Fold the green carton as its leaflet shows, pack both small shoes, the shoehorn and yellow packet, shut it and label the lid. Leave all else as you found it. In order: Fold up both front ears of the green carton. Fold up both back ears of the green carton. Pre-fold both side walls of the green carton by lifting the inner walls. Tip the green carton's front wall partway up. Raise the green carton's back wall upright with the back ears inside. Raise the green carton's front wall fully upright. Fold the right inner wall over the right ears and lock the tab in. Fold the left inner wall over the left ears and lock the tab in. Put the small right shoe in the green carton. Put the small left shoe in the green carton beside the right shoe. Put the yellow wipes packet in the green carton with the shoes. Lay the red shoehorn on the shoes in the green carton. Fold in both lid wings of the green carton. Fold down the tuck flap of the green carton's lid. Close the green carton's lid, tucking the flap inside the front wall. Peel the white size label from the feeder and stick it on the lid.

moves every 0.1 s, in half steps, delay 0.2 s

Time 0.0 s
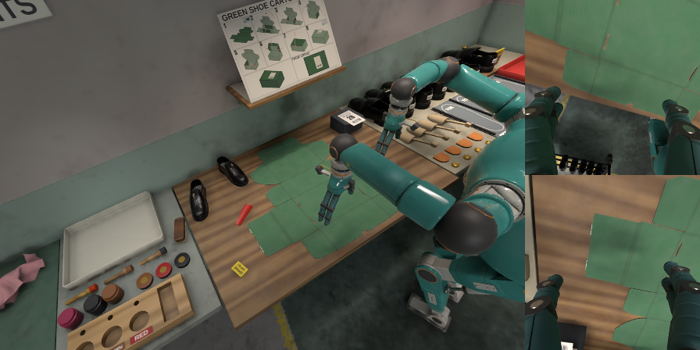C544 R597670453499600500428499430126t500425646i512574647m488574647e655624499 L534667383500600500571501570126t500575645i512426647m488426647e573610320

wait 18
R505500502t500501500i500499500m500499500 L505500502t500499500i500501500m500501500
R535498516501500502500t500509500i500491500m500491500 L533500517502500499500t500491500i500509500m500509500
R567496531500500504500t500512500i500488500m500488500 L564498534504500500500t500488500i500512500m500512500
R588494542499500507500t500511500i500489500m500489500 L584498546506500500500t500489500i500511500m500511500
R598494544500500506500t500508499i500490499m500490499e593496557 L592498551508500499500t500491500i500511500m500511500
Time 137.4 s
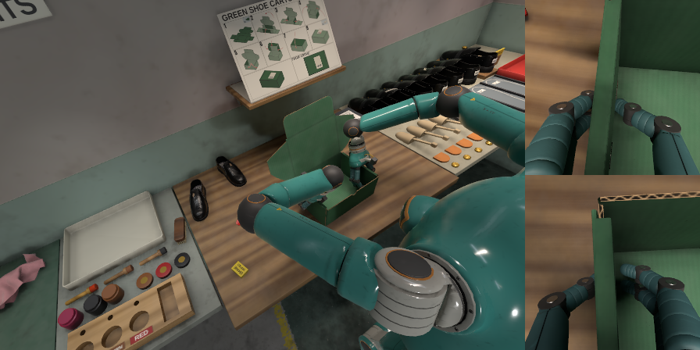C544 R571697430519592466415498447020t500480645i512518646m488518646e627616433 L511697413469589533581507558004t500510642i512489647m488489647e476622348

L496534502t500501501i500507498m500507498
L496536502t500502501i500506498m500506498
Lt500502501
Lt500503501i500505498m500505498
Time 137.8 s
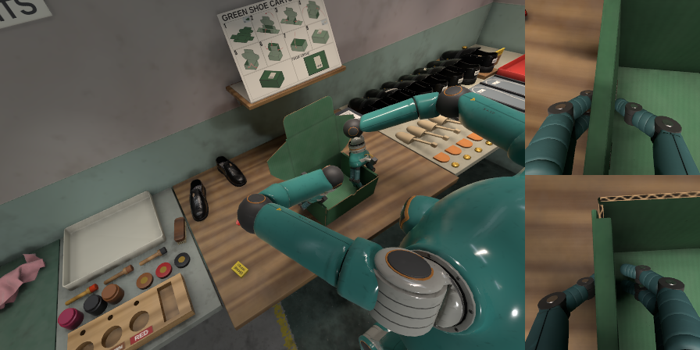C544 R571696430519592466415498447020t500480645i512518646m488518646e627616432 L511697413469589533581507558006t500511643i512488647m488488647e476622348

hold
Li500505499m500505499
Lt500502501i500505499
Lm500505499
hold
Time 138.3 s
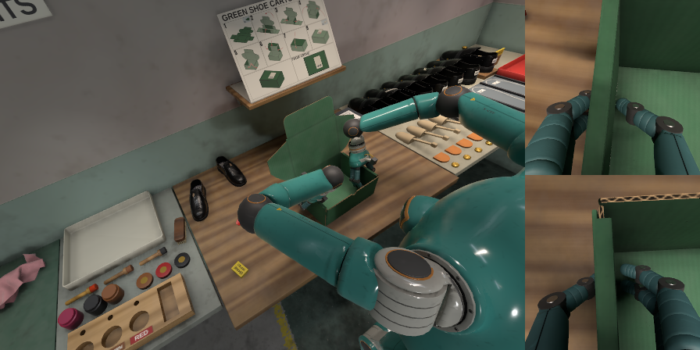C544 R571696430519592466415498447020t500480645i512518646m488518646e627616433 L511697413469589533581507558011t500515645i512487647m488487647e476622348

hold
Li500505499
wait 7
Rt500498500i500502500m500502500 Lm500505499
Lt500502500i500502499m500502499
Lt500504501i500497500m500497500
Lt500506501i500493500m500494500
Rm500501500 Lm500494500
Li500495499m500495499
L491530499i500498500m500497500
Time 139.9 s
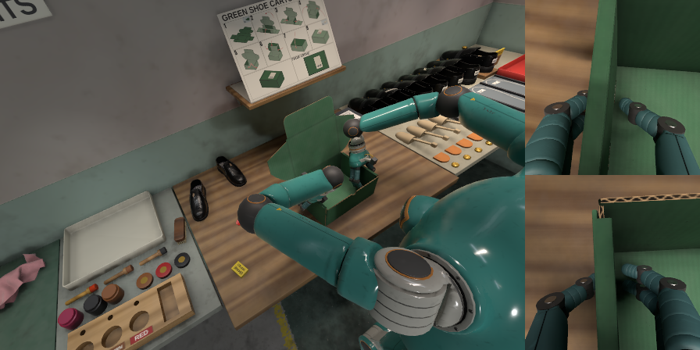C544 R571696430519592466416498447024t500479645i512520646m488519646e627616433 L512698414470589534582506557019t500519645i512483647m488483647e475622348

Lm500499500
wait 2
R508532494
R508526494 L490522497507502501500
R509518496 L491514499506504500500
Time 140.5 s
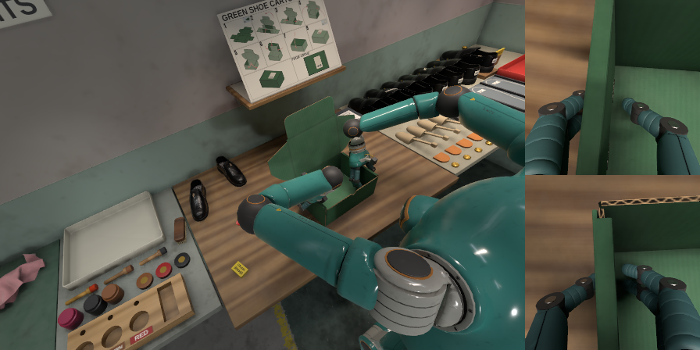C544 R571696430520592466416498447024t500479645i512520647m488520646e626616433 L512698414471589534582505557025t500521646i512480647m488479647e475622348

R509510496 L491506499508504499500
R507502495 L491498499
R506496498 L493492499507504497500
R502492499e494494496 L496490500
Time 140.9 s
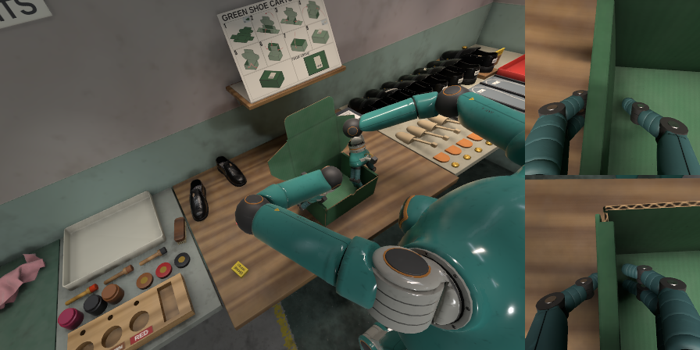C544 R572696430522590463416499446024t500479645i512520647m488520646e627616433 L512697414471589536583504556025t500521646i512480647m488480647e474622347

R502494499
hold
hold
L502508499
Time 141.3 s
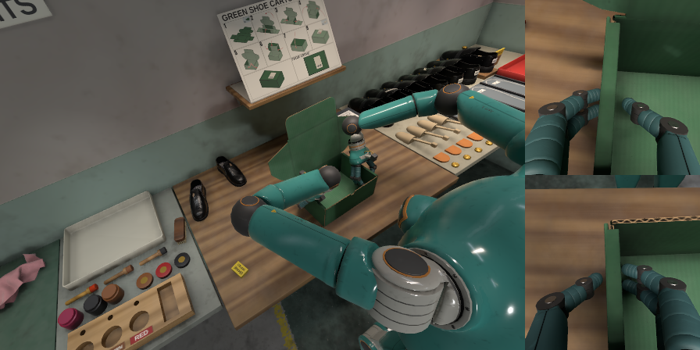C544 R572693430523590462416499446024t500479645i512520647m488520646e626615433 L511694414473588539583502555025t500521646i512480647m488480647e473620345

hold
hold
R501508497 L501508497
R500510496 L502510495
R500512496 L502510495
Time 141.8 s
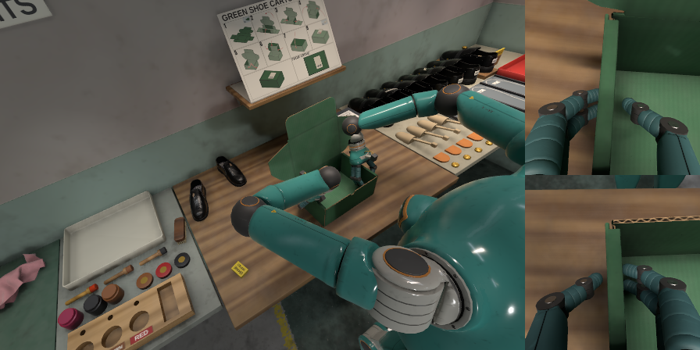C544 R572694430523589461416498447024t500479645i512520647m488520646e626615432 L511695414473588539584501555025t500521646i512480647m488480647e473620345

hold
hold
L502506499
hold
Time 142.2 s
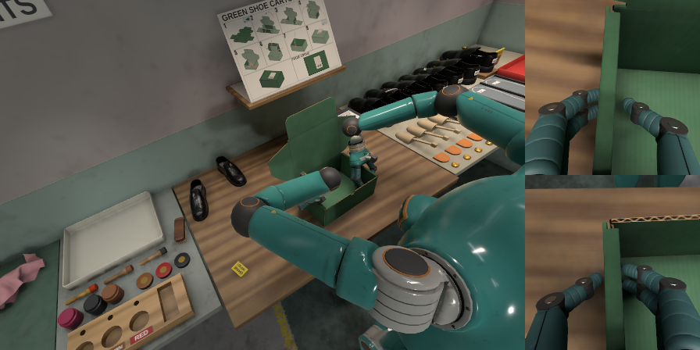C544 R572695429523589461416498447024t500479645i512520647m488520646e626615432 L511695413473588539584501555025t500521646i512480647m488480647e473621345

R502486499 L499486498
R500458500 L499458498
R500432500502500499500 L499432498501502497500
R498420496501500497500e507452501 L498420496e489446489
R493426503504502505500e512452502 L501428493497502497500
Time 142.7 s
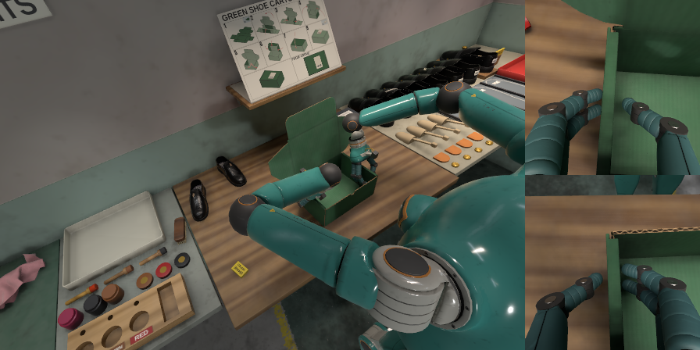C544 R572686429523590462416499446024t500479645i512520647m488520646e628611433 L511687413474588539584501554025t500521646i512480647m488480647e471616343

R485446511511502515500 L505452491493500494500
R481464517514504523500 L508474488491500493500
R477470518517504525500 L508482488488500492500
R477478518516504524500 L508486488488500492500
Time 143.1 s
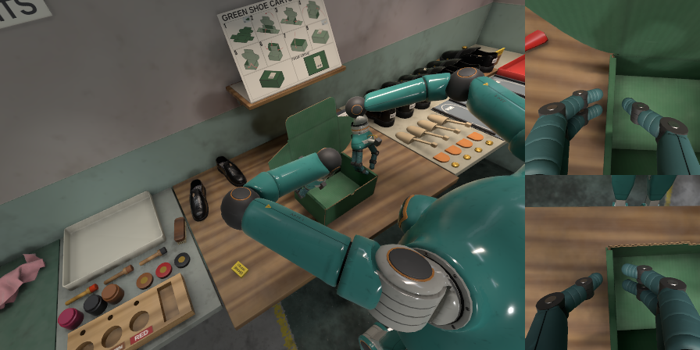C544 R569673431514594468415494448024t500479645i512520647m488520646e633602433 L512675411477590536584499554025t500521646i512480647m488480647e470608342

R478482515514504523500 L506488489489500494500
R485488511509502516500 L505492491492500497500
hold
hold
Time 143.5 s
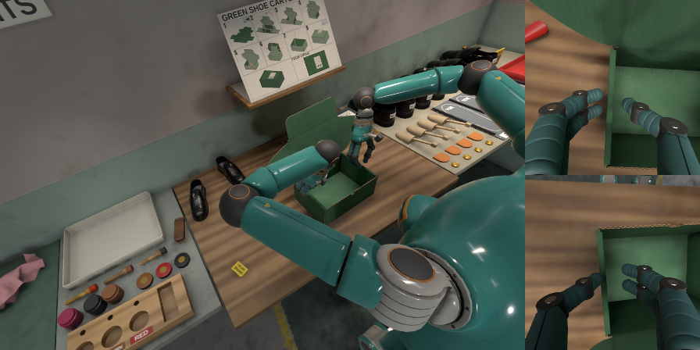C544 R565668435498597478415486449024t500479645i512520647m488520646e638599433 L514672409481594529584500554025t500521646i512480647m488480647e470606342

R500502500500500500500
L500502500
hold
L499498503
hold
L498498501
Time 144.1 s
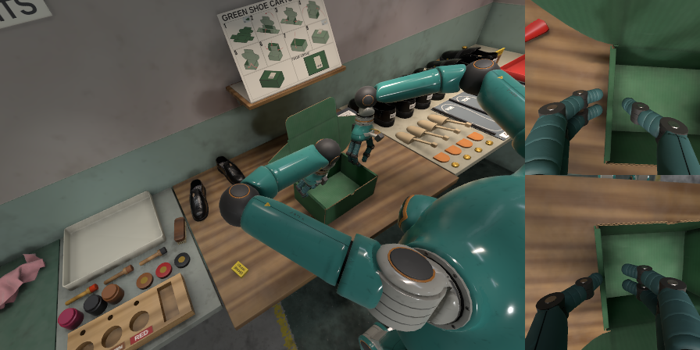C544 R565668435497598478415486449024t500479645i512520647m488520646e639599433 L514672408481594529584500554025t500521646i512480647m488480647e470606342

hold
hold
R503500497502500499500 L495500498499500498500t500501500
R513496484511502500500 L469490487498502494500t500509500i500491500m500491500
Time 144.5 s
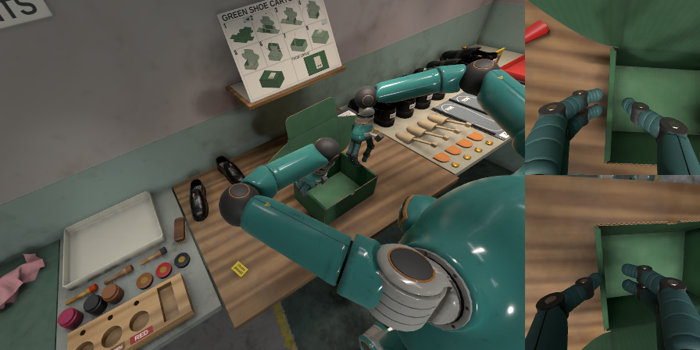C544 R565668435497598478415486449024t500479645i512520647m488520646e639599433 L514671409481594529584500554025t500521646i512480647m488480647e470605342

R526488470522502502500 L437480474495504489500t500517500i500483500m500483500
R533484460529502503500e541456490 L413474467494504485500t500522500i500477500m500478500
R534486456531502502500 L404474466492504481500m500483500
R532486461529502501500 L397482475490506480500
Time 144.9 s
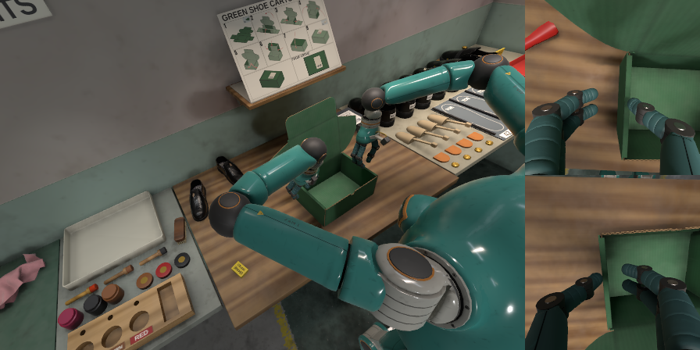C544 R569666430496600492415493448024t500479645i512520647m488520646e645593432 L502668404489596526585496552052t500535646i512466647m488466647e463603330

R528490467522500502500 L394492483488508477500
R517494482513500501500 L391494488488508475500
L391496488487508473500
R500500500 L405498489489508474500
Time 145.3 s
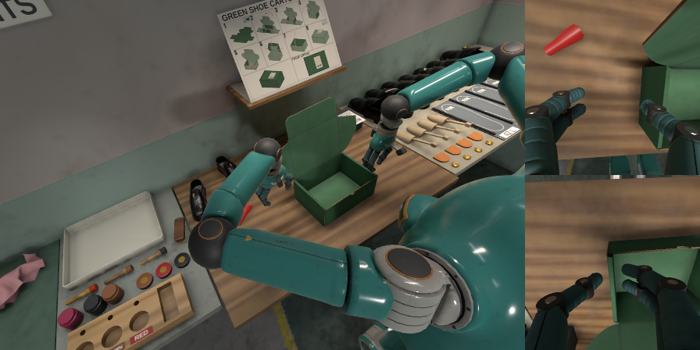C544 R575664423494599510414500448024t500479645i512520647m488520646e650588430 L479665399506598519586485549071t500544646i512456647m488457647e459602316

L425498490492506480500
L458498493495504489500
hold
L500500500
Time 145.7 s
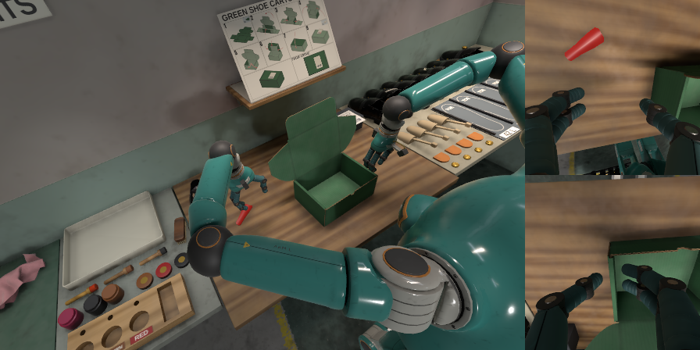C544 R575664423495599510414500449024t500479645i512520647m488520646e649588430 L464664397522597512585475547071t500544646i512456647m488457647e458605315

hold
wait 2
R500498500
R501496502
R499496503
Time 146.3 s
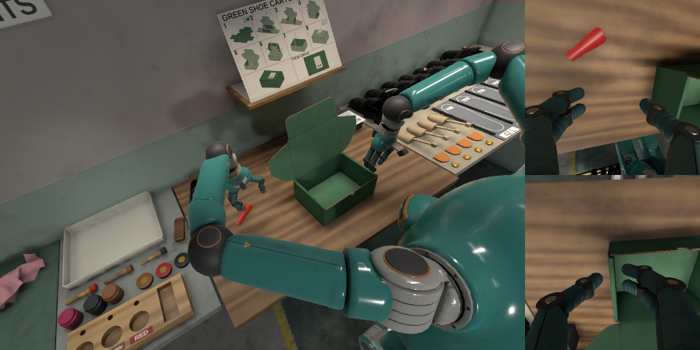C544 R575664423495599509414500449024t500479645i512520647m488520646e649588430 L464664397522597512585475547071t500544646i512456647m488457647e458605316

hold
hold
hold
B501501499
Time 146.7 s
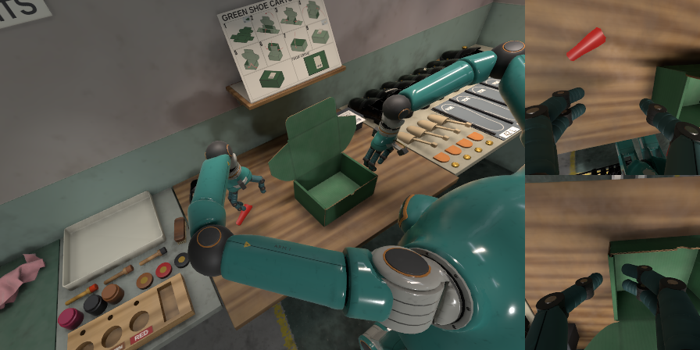C544 R575663423495599509414500449024t500479645i512520647m488520646e649587430 L464664397522597512585475547071t500544646i512456647m488457647e458605316

B503504496
B505509493
B508515489
B511520485
B514524481
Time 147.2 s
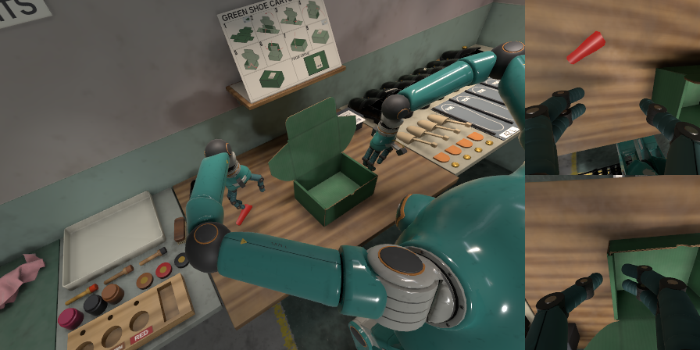C544 R573663424495599509413500450024t500479645i512520647m488520646e648587429 L462664400522597511586475545071t500544646i512456647m488457647e454605318

B517527478
B519530476
B520532474
B521535472
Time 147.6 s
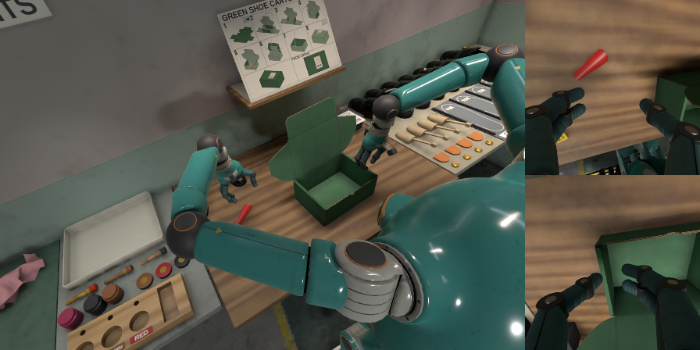C544 R567663426495599510410500456024t500479645i512520647m488520646e642587427 L454664409522597510588475540071t500544646i512456647m488457647e442605328

B522536471
R500500500 B522537470
B522536470
B522536470
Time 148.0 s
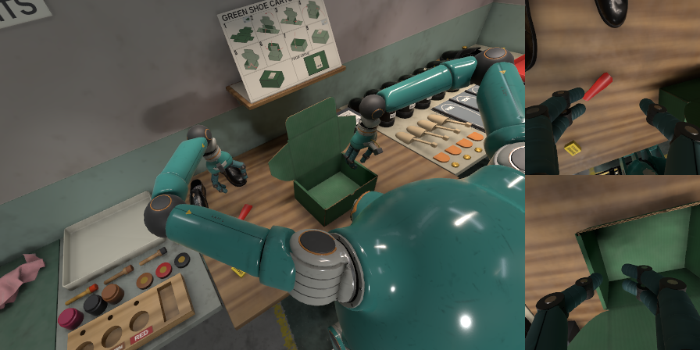C544 R558663429496599510407500464024t500479645i512520647m488520646e633587423 L444664421523597508592475532071t500544646i512456647m488457647e425605342

B522535472
B520533473
B518530476
B516527478
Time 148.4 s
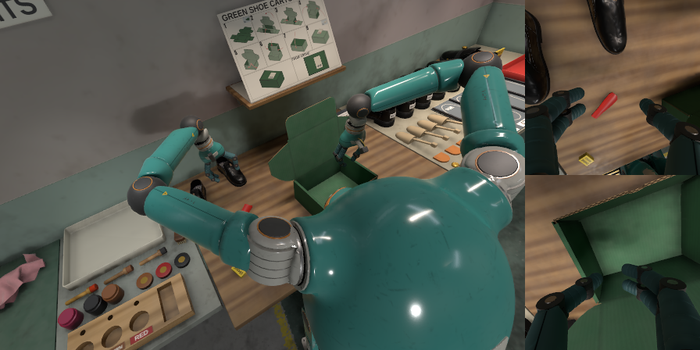C544 R550663433497599510404500472024t500479645i512520647m488520646e625587421 L436664435524597506594475524071t500544646i512456647m488457647e411605358

B514523481
B512519484
B509515488
B506510492
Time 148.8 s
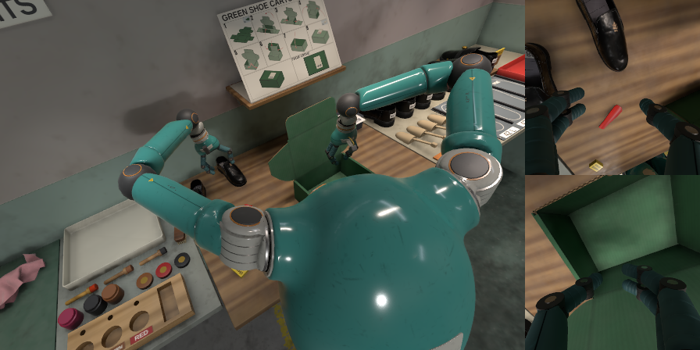C544 R545663436498599510403500478024t500479645i512520647m488520646e619587419 L431664445524597504595475518071t500544646i512456647m488457647e401605369

B503505496
hold
hold
hold
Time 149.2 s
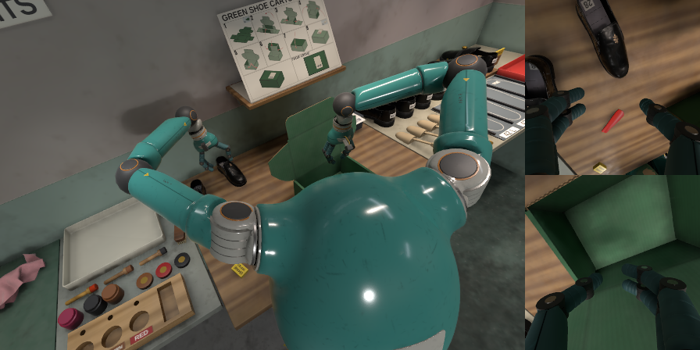C544 R544663437498599511402500479024t500479645i512520647m488520646e617587419 L430664448524597504595475517071t500544646i512456647m488457647e399605373

hold
L493502499
L465512495
L435524490
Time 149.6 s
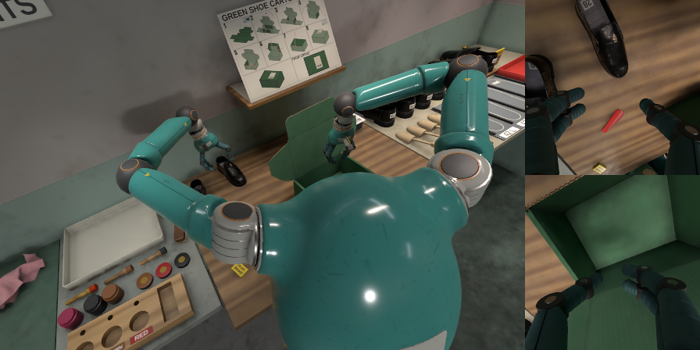C544 R544663437498599511402500479024t500479645i512520647m488520646e617587419 L430664447524597504595475517071t500544646i512456647m488457647e399605372

L412532486
L401534485
L399536485
L401536486
